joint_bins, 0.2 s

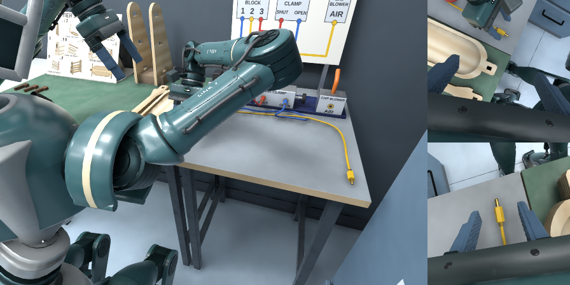R joints -45 131 47 110 -40 94 -126, 319 -233 910, -50 9 -86, 16 99 1, 54. L joints 108 4 -57 96 -74 95 -161, 306 -109 1090, 5 -44 -90, -99 -12 0, 110. Torso joints 235. Base. Camera -222 -443 1288, 78 18 -60, 21 -98 -1

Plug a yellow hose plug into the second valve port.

123 126 124 130 123 122 127 61 128 128 128 128 128 128 128 255 128 128 128 128
